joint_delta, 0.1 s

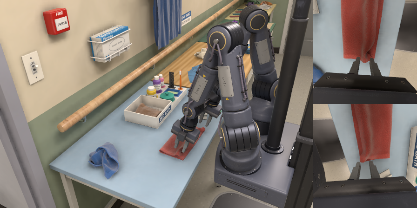R joints -64 36 -31 138 -32 13 -23, 305 -64 56, 25 0 -97, 97 -1 25, 26. L joints -57 31 -49 143 3 5 -80, 318 162 53, 25 0 -97, -97 -2 -25, 28. Torso joints 450. Base. Camera -128 1002 830, 48 -72 -50, -84 -53 -4

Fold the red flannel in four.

R522443510498511558483503 L458485457484518556534500
